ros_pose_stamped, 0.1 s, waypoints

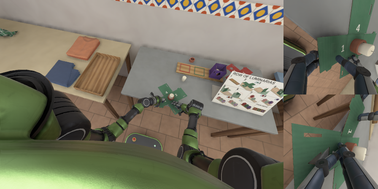R 503 -184 2, 39 60 -70, 37 59 71, 0, tips 0 23 140, 12 27 158, -12 27 158. L 474 -48 32, 29 -36 -89, 56 -69 46, 26, tips 0 21 144, 12 -22 146, -12 -21 146. Base. Camera 91 17 908, 43 12 -89, 27 -96 0
right_pose: {position: {x: 0.5029, y: -0.1841, z: 0.0017}, orientation: {x: 0.256, y: 0.885, z: 0.371, w: 0.111}}
right_gripper: {position: 0.0000}
right_thumb: {thumb_x: 0.0000, thumb_y: 0.0231, thumb_z: 0.1401}
right_index: {index_x: 0.0115, index_y: 0.0267, index_z: 0.1579}
right_middle: {middle_x: -0.0115, middle_y: 0.0266, middle_z: 0.1579}
left_pose: {position: {x: 0.4737, y: -0.0475, z: 0.0317}, orientation: {x: 0.917, y: 0.323, z: 0.078, w: 0.221}}
left_gripper: {position: 0.0256}
left_thumb: {thumb_x: 0.0000, thumb_y: 0.0209, thumb_z: 0.1443}
left_index: {index_x: 0.0115, index_y: -0.0221, index_z: 0.1459}
left_middle: {middle_x: -0.0115, middle_y: -0.0214, middle_z: 0.1460}
base: {forward: 0.0000, left: 0.0000, turn_left: 0.000}

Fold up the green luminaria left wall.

right_pose: {position: {x: 0.5027, y: -0.1835, z: -0.0020}, orientation: {x: 0.255, y: 0.889, z: 0.366, w: 0.107}}
right_thumb: {thumb_x: 0.0000, thumb_y: 0.0364, thumb_z: 0.1279}
right_index: {index_x: 0.0115, index_y: 0.0017, index_z: 0.1534}
right_middle: {middle_x: -0.0115, middle_y: 0.0026, middle_z: 0.1539}
left_pose: {position: {x: 0.4822, y: -0.0551, z: 0.0600}, orientation: {x: 0.922, y: 0.336, z: 0.065, w: 0.179}}
left_gripper: {position: 0.0000}
left_thumb: {thumb_x: 0.0000, thumb_y: 0.0010, thumb_z: 0.1357}
left_index: {index_x: 0.0115, index_y: -0.0058, index_z: 0.1403}
left_middle: {middle_x: -0.0115, middle_y: -0.0046, middle_z: 0.1405}
base: {forward: -0.0005, left: 0.0002, turn_left: 0.000}
